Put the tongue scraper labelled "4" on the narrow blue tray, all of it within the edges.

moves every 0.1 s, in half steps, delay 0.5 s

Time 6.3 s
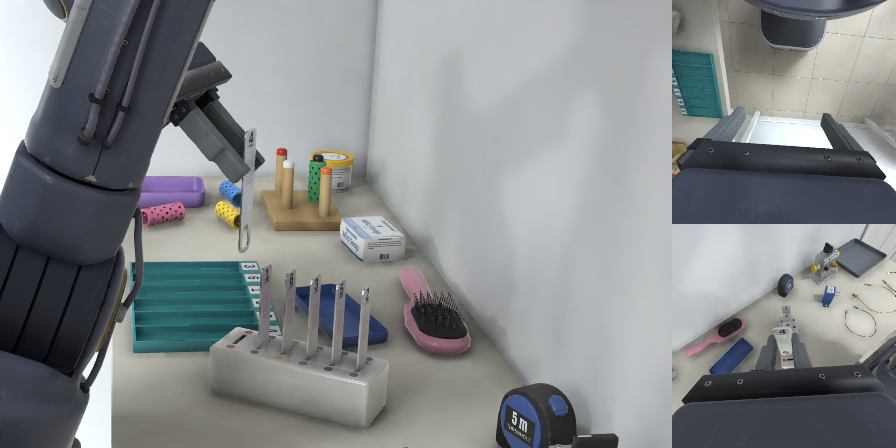C518 R485571499569567474462503408021e477502450 L394558518500600500402500482110e346501457

R538554557544516537500
R531562554542518539500
R528566547541518542500
R522570542537520545500
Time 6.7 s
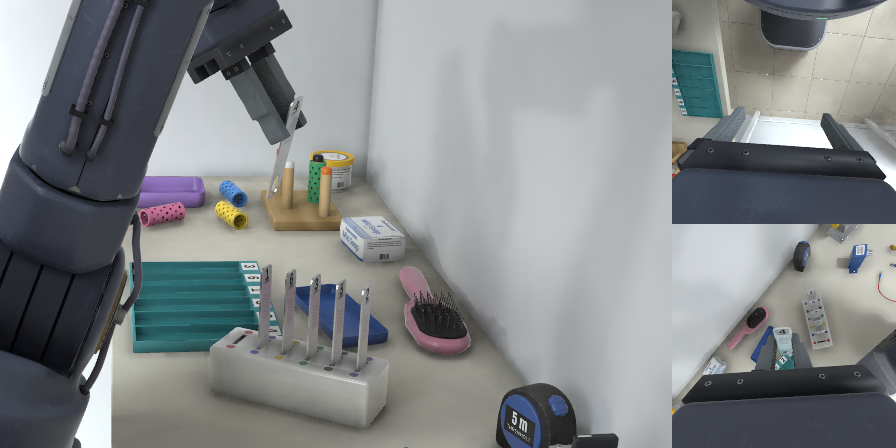C518 R494565512551586495450525417021e478503439 L394558518500600500402500482110e346501457

R519572539533520546500
R516572533531518546500
R513570528527518545500
R509570522523516544500
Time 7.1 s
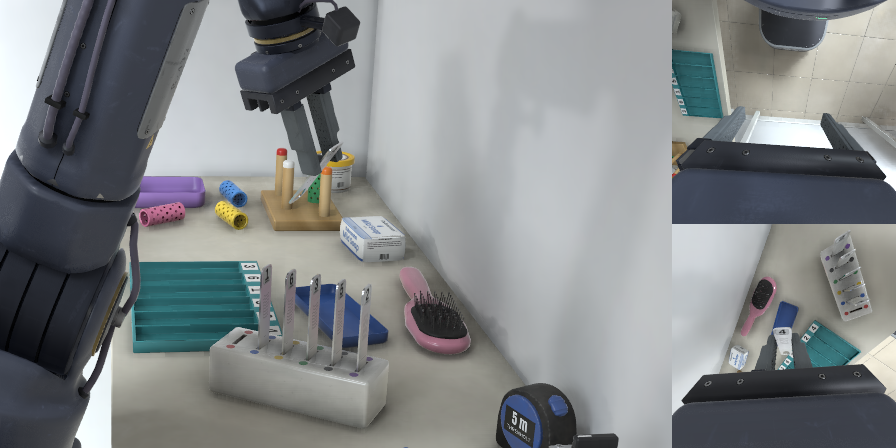C518 R502577524526595518432531433021e477502437 L394558518500600500402500482110e346501457

R507570519520514541500
R510570516518514535500e520520592
R509566512511508522500
R508558506505504511500
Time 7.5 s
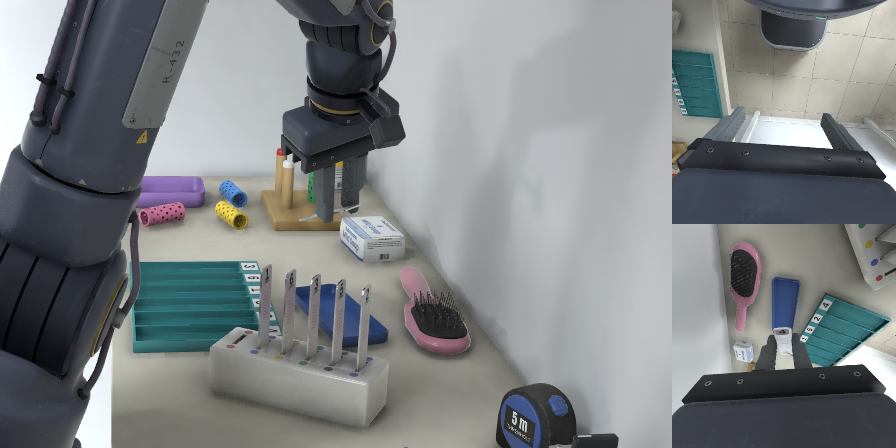C518 R506590531502593536418522448021e477502445 L394558518500600500402500482110e346501457

R501540504
R500522500
hold
hold
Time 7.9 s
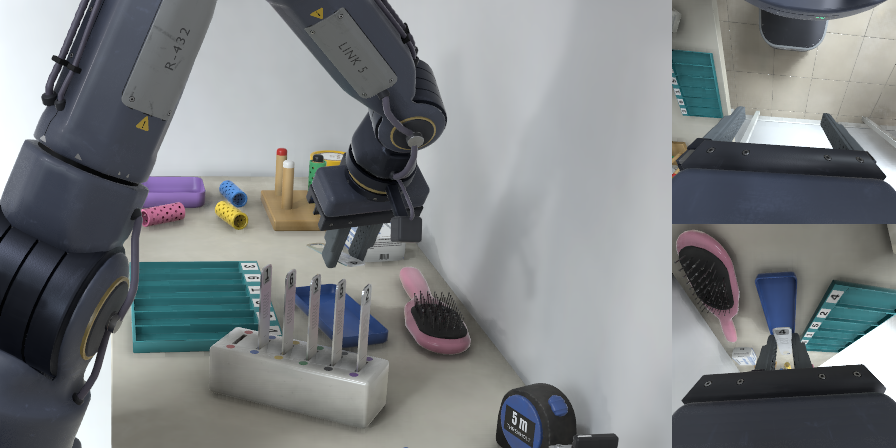C518 R509606536479583551408502460021e479504463 L394558518500600500402500482110e346501457

hold
hold
hold
R499504496
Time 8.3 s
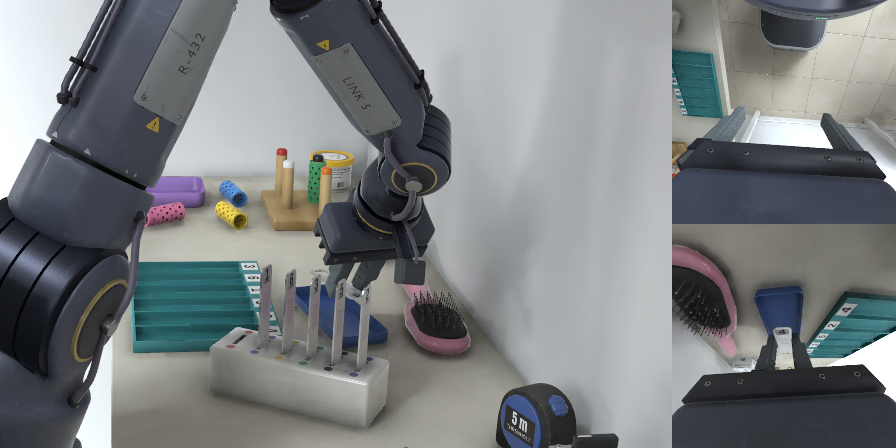C518 R510614537477582552408500460021e482508472 L394558518500600500402500482110e346501457

R499512496500502498500
R499520496
R500524498
R500524498
R500518498
R500512498
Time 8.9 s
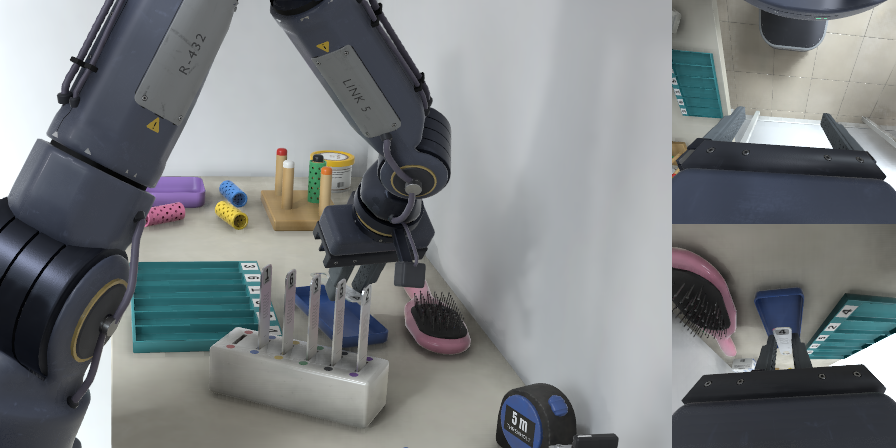C518 R510614537477582552408500460021e483508473 L394558518500600500402500482110e346501457

R500508498
hold
hold
hold
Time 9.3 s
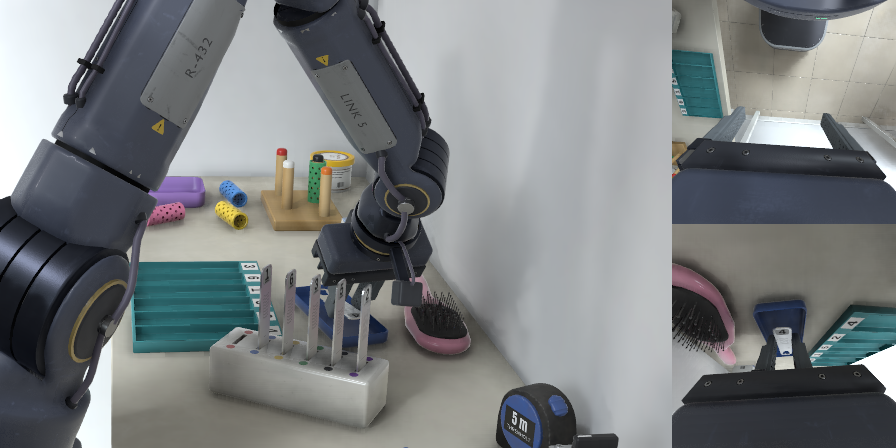C518 R510620537478583552408500461021e484510476 L394558518500600500402500482110e346501457

R498498499500500500510
R498498499500500500508
hold
hold
hold
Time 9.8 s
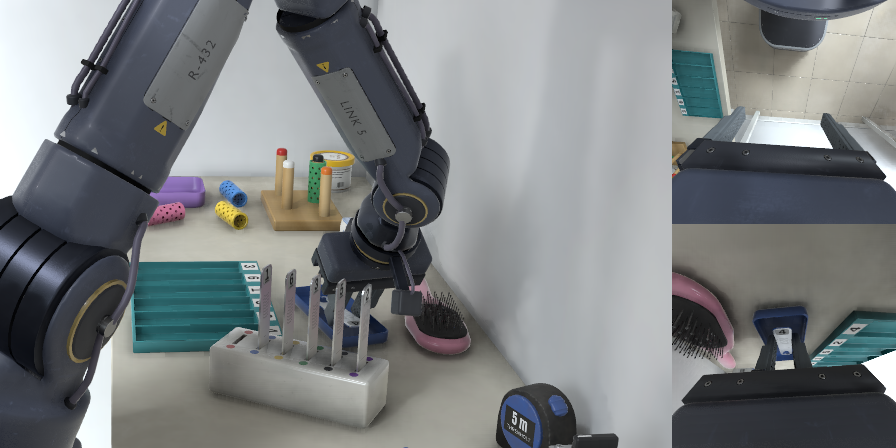C518 R510622537478583552408500461021e485511477 L394558518500600500402500482110e346501457

hold
R500492498
R500486498
R499470496
R499454496
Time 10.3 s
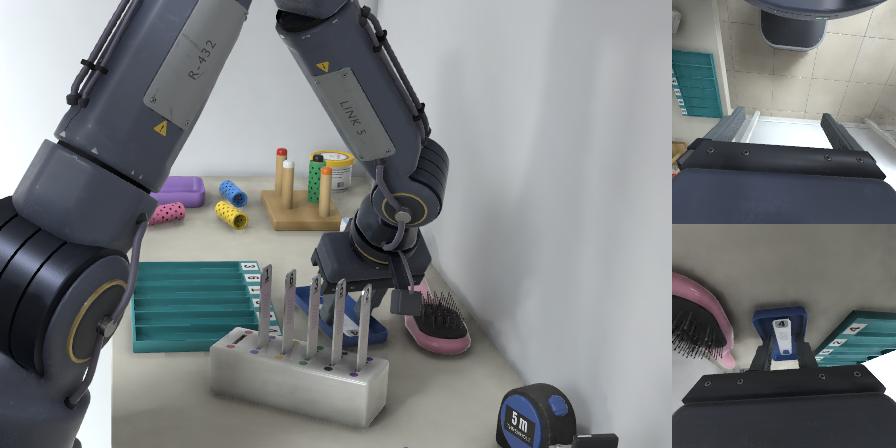C518 R510622537478583552408500461029e485511477 L394558518500600500402500482110e346501457

R501434494502500500531
R502418489
R503410485
R504410483
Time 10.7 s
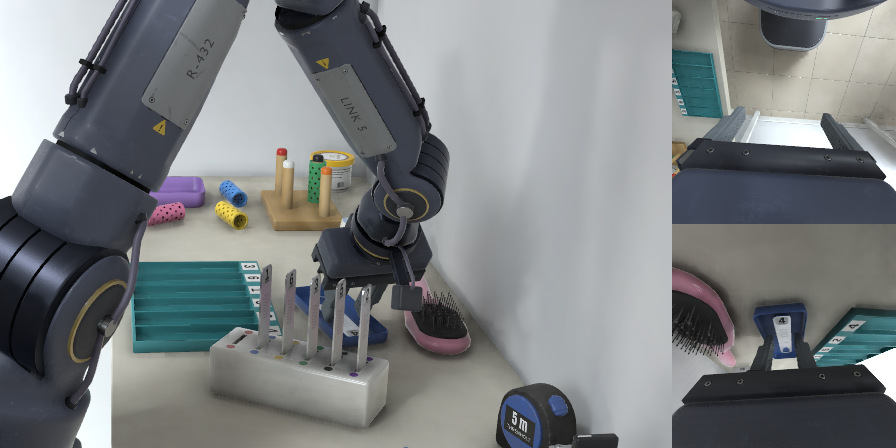C518 R510620537478583552408500461029e484510476 L394558518500600500402500482110e346501457

R508414480
R506422480
R505440485
R502458489
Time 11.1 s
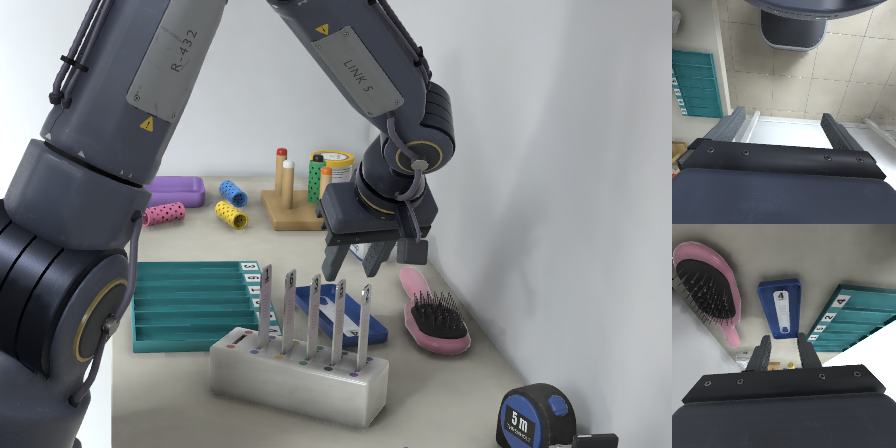C518 R510606536479582553408501461044e481505467 L394558518500600500402500482110e346501457

R501478494
R499490496
hold
hold
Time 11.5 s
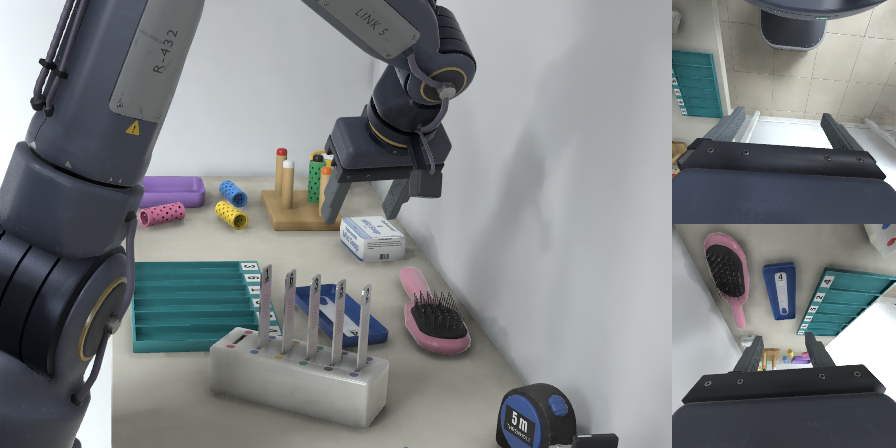C518 R512589532479582553408501461060e477502453 L394558518500600500402500482110e346501457

hold
hold
hold
hold
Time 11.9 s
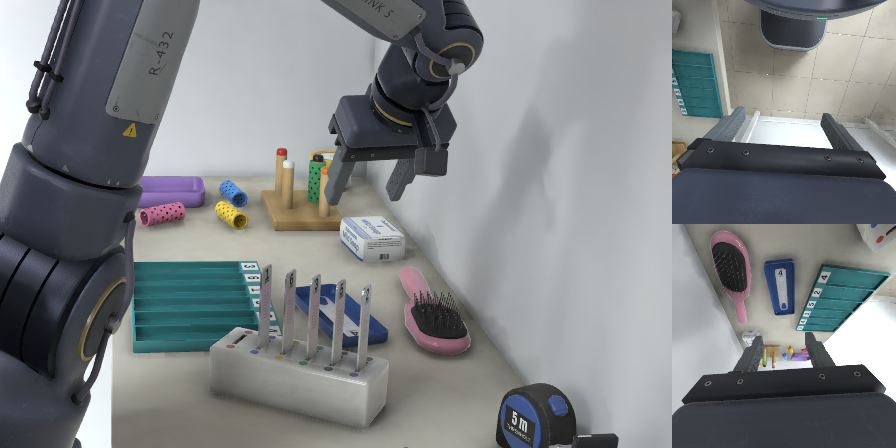C518 R512585531478582553408501461060e476501450 L394558518500600500402500482110e346501457

hold
hold
hold
hold
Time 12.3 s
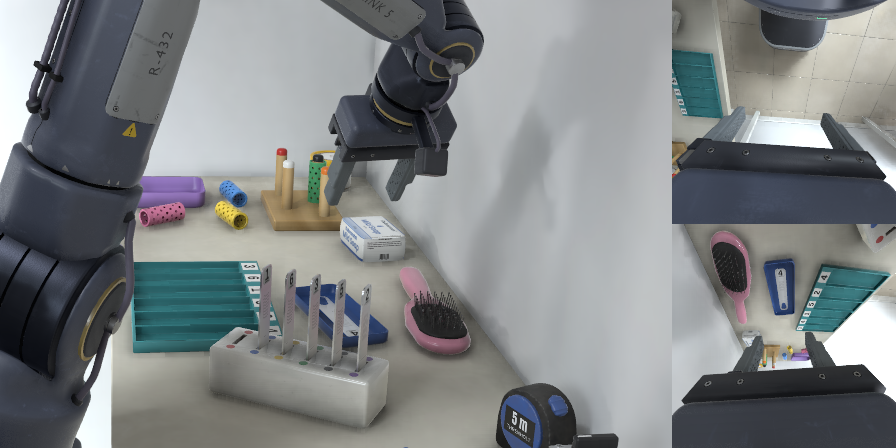C518 R512585531478582553408500461060e476501450 L394558518500600500402500482110e346501457

hold
hold
hold
hold
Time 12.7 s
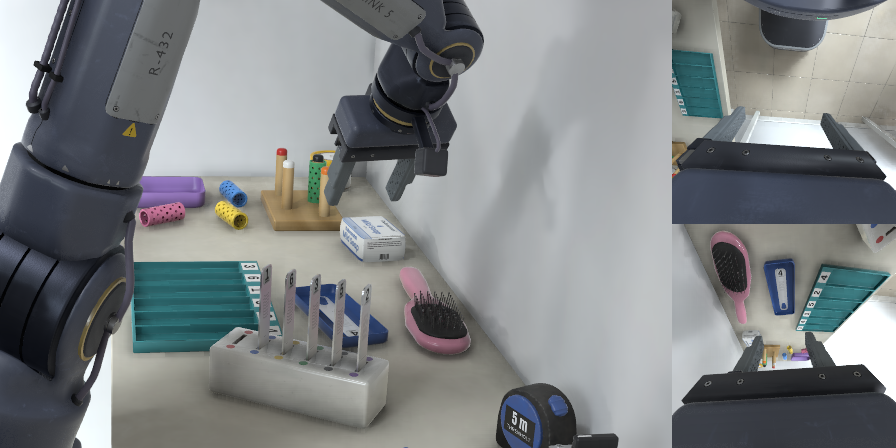C518 R512585531478582553408500461060e476501450 L394558518500600500402500482110e346501457

done
